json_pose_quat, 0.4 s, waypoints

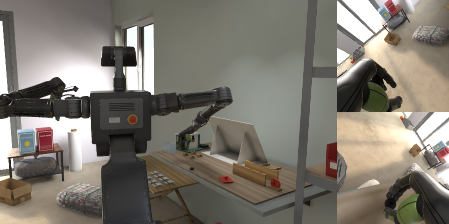R 266 -414 101, 1 0 -100, 53 85 0, 17, tips 15 31 124, 23 62 125, 7 64 126, -10 42 56, -22 42 51. L 328 328 309, 1 1 -100, -94 -34 -1, 9, tips 15 -29 124, 15 -64 125, 7 -44 74, -10 -40 66, -22 -39 60. Base. Camera -1391 128 571, 96 -25 -14, -26 -97 0
{"right": {"position": [0.266, -0.414, 0.101], "rotation": [0.004, 0.273, 0.962, 0.001], "gripper": 0.017, "thumb": [0.015, 0.031, 0.124], "index": [0.023, 0.062, 0.125], "middle": [0.007, 0.064, 0.126], "ring": [-0.010, 0.042, 0.056], "little": [-0.022, 0.042, 0.051]}, "left": {"position": [0.328, 0.328, 0.309], "rotation": [0.004, -0.817, 0.576, -0.001], "gripper": 0.009, "thumb": [0.015, -0.029, 0.124], "index": [0.015, -0.064, 0.125], "middle": [0.007, -0.044, 0.074], "ring": [-0.010, -0.040, 0.066], "little": [-0.022, -0.039, 0.060]}, "base": [0.000, 0.000, 0.000]}

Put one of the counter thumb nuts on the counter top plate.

{"right": {"position": [0.365, -0.446, 0.160], "rotation": [0.002, 0.398, 0.917, 0.002], "gripper": 0.002, "thumb": [0.017, 0.045, 0.120], "index": [0.022, 0.055, 0.123], "middle": [0.005, 0.056, 0.123], "ring": [-0.010, 0.043, 0.056], "little": [-0.021, 0.042, 0.051]}, "left": {"position": [0.329, 0.328, 0.309], "rotation": [0.003, -0.817, 0.576, 0.000], "thumb": [0.015, -0.030, 0.124], "little": [-0.022, -0.040, 0.059]}}
